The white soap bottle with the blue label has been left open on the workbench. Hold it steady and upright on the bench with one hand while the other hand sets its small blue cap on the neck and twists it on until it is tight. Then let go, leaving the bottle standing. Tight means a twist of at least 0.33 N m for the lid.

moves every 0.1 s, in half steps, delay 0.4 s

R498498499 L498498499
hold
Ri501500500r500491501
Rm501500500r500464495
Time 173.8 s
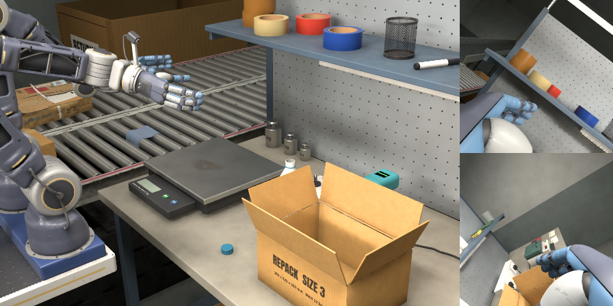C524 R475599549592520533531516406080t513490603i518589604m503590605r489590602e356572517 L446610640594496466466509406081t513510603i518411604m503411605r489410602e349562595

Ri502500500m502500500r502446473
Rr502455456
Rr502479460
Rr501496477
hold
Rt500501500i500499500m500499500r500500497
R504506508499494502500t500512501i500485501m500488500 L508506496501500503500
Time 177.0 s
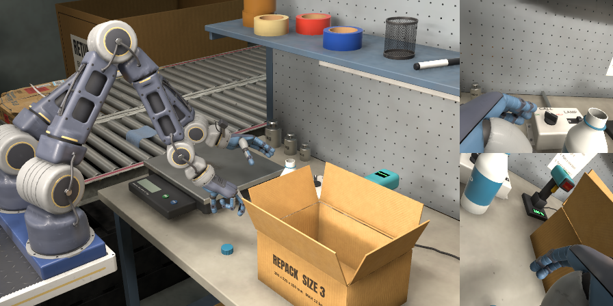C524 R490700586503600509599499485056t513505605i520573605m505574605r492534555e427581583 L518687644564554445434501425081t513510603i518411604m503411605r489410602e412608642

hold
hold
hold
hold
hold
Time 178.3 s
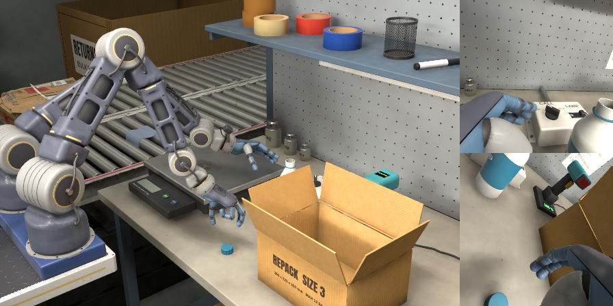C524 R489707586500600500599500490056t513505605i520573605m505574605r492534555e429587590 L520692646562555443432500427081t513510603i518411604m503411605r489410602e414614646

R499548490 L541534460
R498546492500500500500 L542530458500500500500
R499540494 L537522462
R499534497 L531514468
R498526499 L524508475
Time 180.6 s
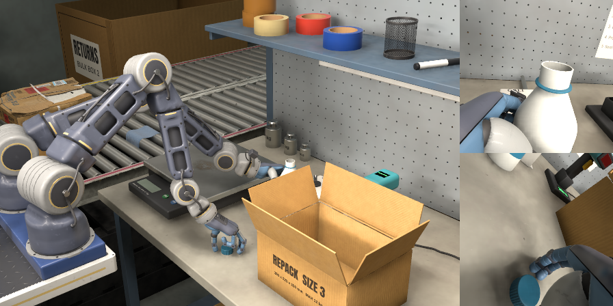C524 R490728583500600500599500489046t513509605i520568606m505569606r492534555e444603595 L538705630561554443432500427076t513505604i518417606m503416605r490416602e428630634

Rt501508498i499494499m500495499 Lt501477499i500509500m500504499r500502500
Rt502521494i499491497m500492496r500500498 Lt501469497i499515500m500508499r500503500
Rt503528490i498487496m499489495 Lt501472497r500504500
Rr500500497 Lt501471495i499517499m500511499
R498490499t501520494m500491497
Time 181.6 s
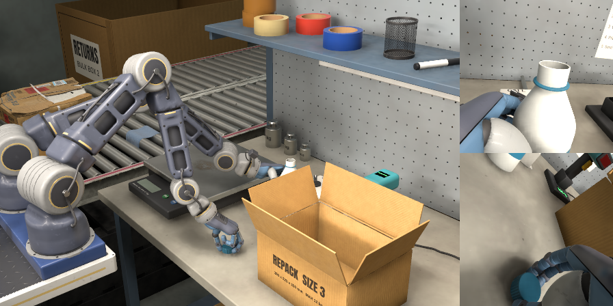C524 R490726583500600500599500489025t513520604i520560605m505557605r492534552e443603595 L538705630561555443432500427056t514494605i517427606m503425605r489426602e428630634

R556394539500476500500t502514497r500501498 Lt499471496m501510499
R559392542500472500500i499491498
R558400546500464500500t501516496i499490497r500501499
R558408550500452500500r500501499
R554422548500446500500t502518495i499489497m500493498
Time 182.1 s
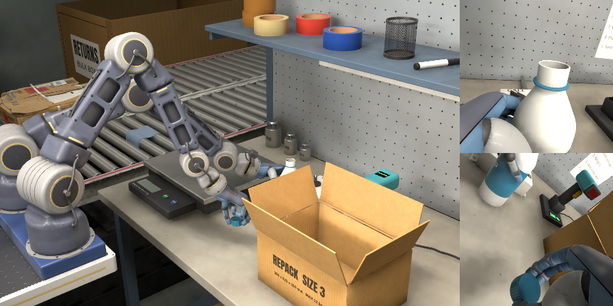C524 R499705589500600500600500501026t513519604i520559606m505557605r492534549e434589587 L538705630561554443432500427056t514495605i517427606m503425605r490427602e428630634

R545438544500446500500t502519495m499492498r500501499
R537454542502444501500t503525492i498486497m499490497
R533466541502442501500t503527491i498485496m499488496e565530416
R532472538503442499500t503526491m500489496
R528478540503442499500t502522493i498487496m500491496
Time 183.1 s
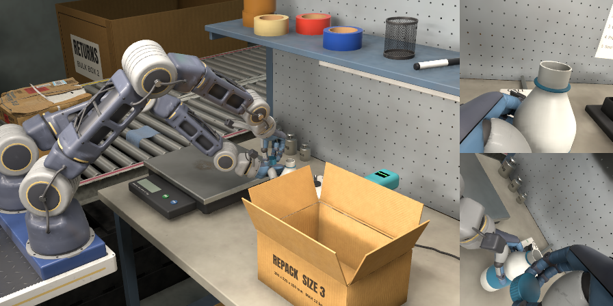C524 R523673613500600499557501582025t513520604i521559606m505556605r492536547e452587547 L538705630561555443432500427056t513495605i517428606m503425605r490427602e428630634

R529502539501452498500t502518496i498490498m500494498
R528508533500460500500t503526491i498486496m500489496r500500501
R524512528500470500500t503529490i498484496m500488496
R519512522500478500500i498483495
R512508515500486500500t502525491i498484495m500489496r500500499
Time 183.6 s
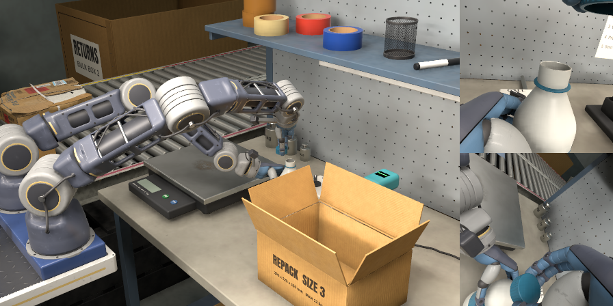C524 R532671624500600500508500600027t513519604i520559605m505557605r492536547e469608547 L538705630561555443432500427056t513495605i517428606m503425605r490427602e428630633

R504502508500492500500t502517495i498489497m500493497
Rt501514497i498490498m500495499
R498498499t501512497i498491498m500496499
Rt501511498
Rt501510498i499492498m500497499
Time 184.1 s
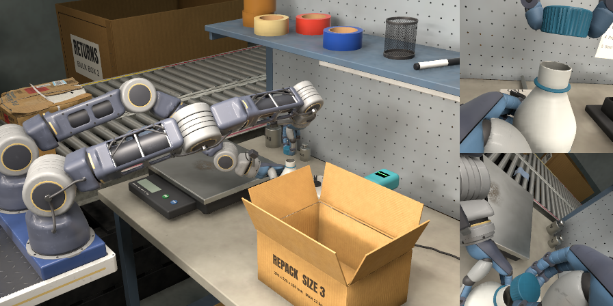C524 R538674630499600500485500599025t513520604i521559605m505557605r492536547e474629565 L538705630561555443432500427056t513495605i517428606m503425605r490427602e428630633

R497500498t501511498m500496499
R498504499t502514497i499491498m500495498
R498510499501500498500t502516496i499490498m500494498
R497516501
R498518499
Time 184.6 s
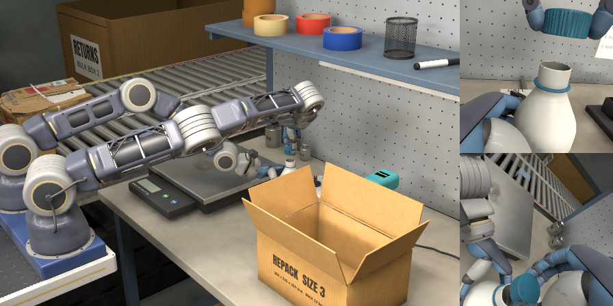C524 R538674630499600500484500599026t513519605i520559605m505557605r492536547e474632567 L538705630561555443432500427056t513495605i517428606m503425605r490427602e428630634

R497520501
R498518499
R498514499
R496510499
R496508499
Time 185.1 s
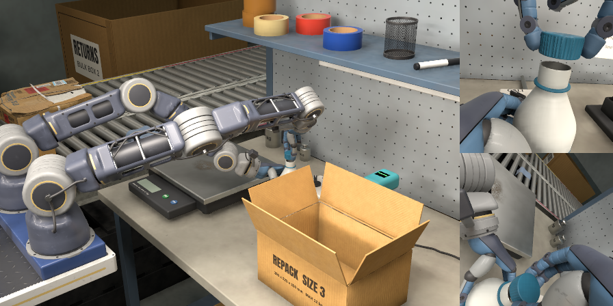C524 R538679630500600500484500599026t513519604i520559606m505557605r492536547e475632566 L538705630561555443432500427056t513495605i517428606m503425605r490427602e428630633

R498506499t501514497m500496499
R498506499
R497504498
R497502498
R498502499498500499500t501516496i498489497m500494498
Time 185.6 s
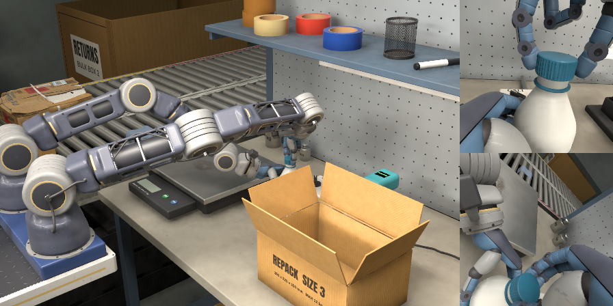C524 R538683630500600500484500599026t513519604i520559606m505557605r492536547e475633565 L538705630561555443432500427056t513495605i517428606m503425605r490427602e428630633

Rt502518496
Rt502519495i498488497m500493498
R497502498500508500500t502520495
R497502498500526500500t502519495
R498502496500544500500
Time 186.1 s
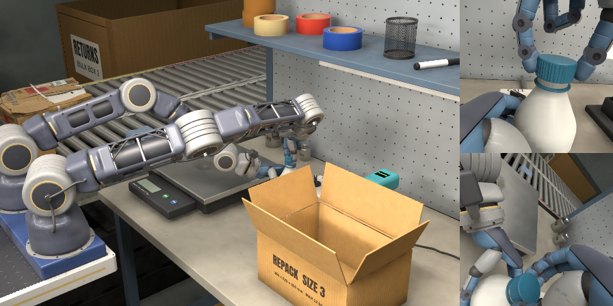C524 R539683631500600500484500599026t513519604i520558606m505556605r492536547e475634565 L538705630561555443432500427056t513495605i517428606m503425605r490427602e428630634

R498502496500562500500t502518496i498489497m500494498
R497502498500576500500t502516496i498490497m500495498
R495504497500586500500
R495504497500590500500
R496504495500586500500t503520495i499489497m500494498 Lt500470495i500515498r499504500
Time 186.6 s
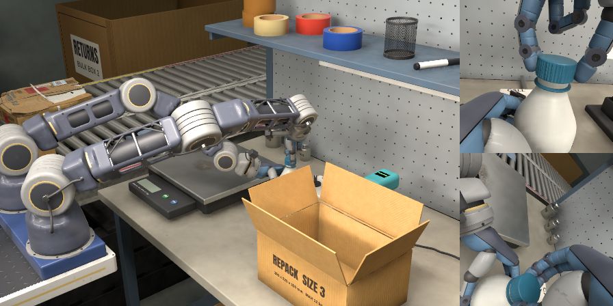C524 R539683630500600500508500600025t512519604i520558606m505556605r492536547e475626559 L538705630561555443432500427056t513495605i517428606m503425605r490427602e428630634

R496504495498582499500t504524493i499487497m500492498
R495504497498580499500t504526492i498486496m500491497
R495504497500580500500t504525492m500492497
R495504497500586500500t504523493i498487496
R495502497498592499500t504521494m500493498
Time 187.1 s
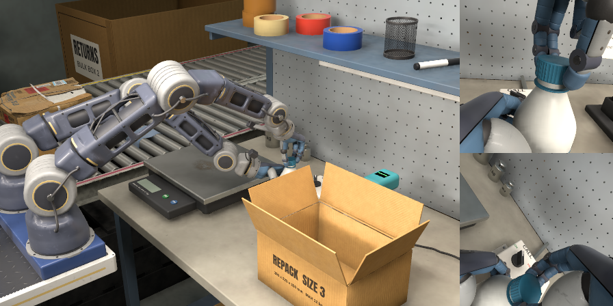C524 R538684630500600500576500565025t512519605i520558605m505556605r492536547e462604565 L538705630561555443432500427056t512495605i518428605m503425605r489427602e428630634

R494502498498594499500i498488497m500494498
R494502498498596499500t503519495
R493502500498588499500t502511498i498493499m500498500r500501499
R494502501498574499500m500499500r500501500 L499498497
R496502499498558499500i499492498
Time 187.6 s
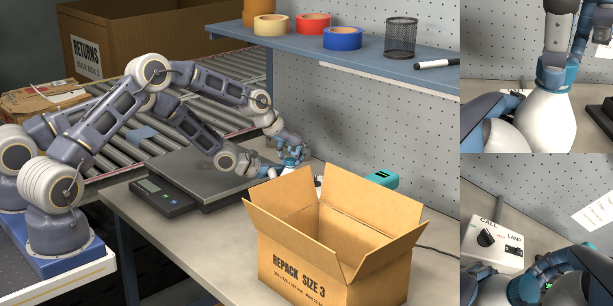C524 R538684629499600500600501492025t512519605i520558605m505556605r492536547e444604596 L538705630561555443432500427056t512495605i518428605m503425605r489427602e428630634

R497502498498542499500t502513497m500497499
R494502498500524500500
Rt503515496i499490497m500495498r500499500 L498498499t502471495r501504500
Rt503520495i498487497m500493498
Rt503523493i498486496m500491497
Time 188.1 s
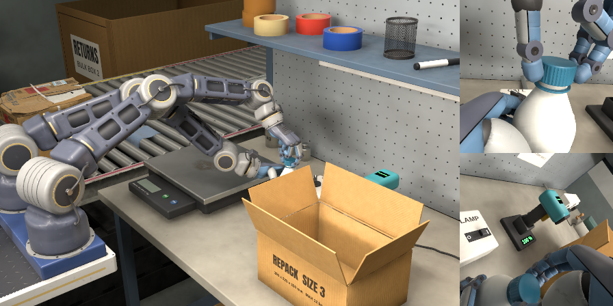C524 R537684630500600500573500432026t512518605i520559606m505557606r492537546e444623607 L538705630561555443432500427056t512495605i518428605m503425605r489427602e428630634

Rt503525492i498485496
Rt501512497i499493498m500496498
R498502499t500499500i501500500m500501500
Rt500497500i500502500m500503500
Rt500495500i500504500m500505500
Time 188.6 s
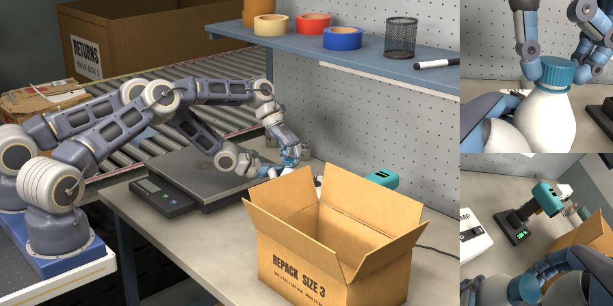C524 R537684630500600500568500427025t513519604i520559605m505556605r492536547e446627607 L538705630561555443432500427056t512495604i518428605m504425605r490426602e428631634

R496500499500494500500t500489500i499512500m500514500r500499503
R497498498500486500500m500512500r500498505
R498496499500470500500t500494500i500507500m500508500r500498505
R499496497500454500500t500499500r500499505
R499498497500434500500r500500504
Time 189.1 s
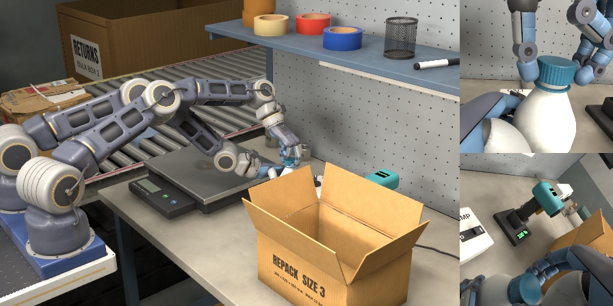C524 R537684629500600500569500427033t512515604i520562605m505560605r492536547e447627607 L538705630561555443432500427056t513495604i518428605m504425605r490427602e428631634

R502498497502414501500r500500503
R502498497502404501500r500500502
R501498498501404498500
R500498500501408498500
R503496499500416500500
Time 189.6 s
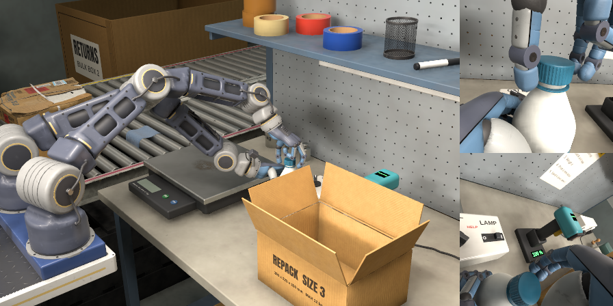C524 R537684629499600499593500463049t512508605i520571606m505570605r492534554e441616606 L538705630561555443432500427056t513495604i518428605m504425605r490427602e428630634

R503496499502422501500
R502496501502422501500
R503496499503420499500
R503496499502416501500
R503496499502408501500
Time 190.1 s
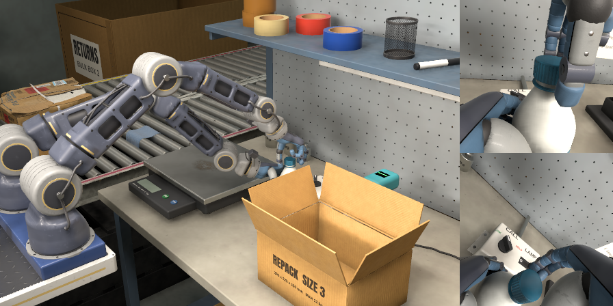C524 R538685629500600499589501545049t512508605i520571606m505570605r492534555e451600582 L538705630561555443432500427056t513495604i518428605m504425605r490427602e428631634

R503498499502410501500
R502500497502422501500 L497498501
R498500499502436501500
R497500501500454500500
R497500501500472500500
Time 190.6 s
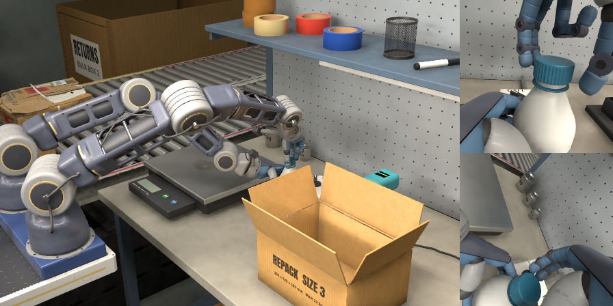C524 R539684630500600500530500595049t512508605i520571606m505570605r492534555e470614557 L538705630561555443432500427056t513495604i518428605m504425605r490427602e428631634

R496498499500488500500
L497498498
hold
hold
hold
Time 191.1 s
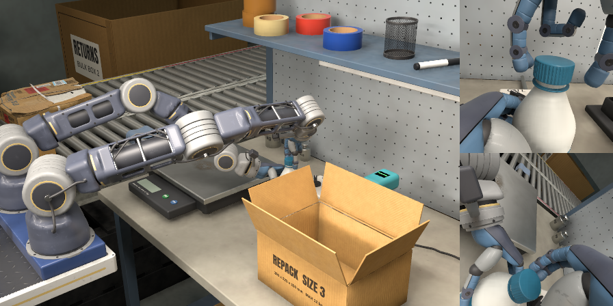C524 R539684630500600501486499599049t512508605i520571606m505570605r492534555e475634565 L538705630561555443432500427056t513495604i518428605m504425605r490427602e428630634

hold
R496498499
hold
L497498501
hold
hold
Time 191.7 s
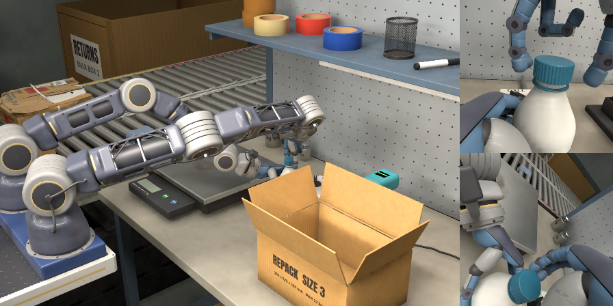C524 R539684630500600500485500599049t512508605i520571606m505570605r492534555e475635565 L538705630561555443432500427056t513495604i518428605m504425605r490427602e428630633

R492494502t500505500i500496500m500495500
R488490504t500512500i500488500m500488500
R490492501m500488500
Rt500511500i500488500m500488500
Rt500509500i500494500m500495500
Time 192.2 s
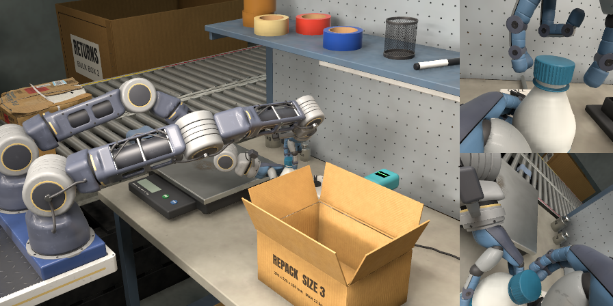C524 R539684630500600500485500599049t512508605i520571606m505570605r492534555e475634565 L538705630561555443432500427056t513495604i518428605m504425605r490427602e428630634

R497498501t501504499i499497499m500498499
Rt502515496i499493498m500494497r500500498
R497498501500502500500t503524492i498488496m500489495
R498498499500516500500t503526491i498487496m500488495r500500497
R498498499500532500500t503527491i498485496m499486495 L498498499
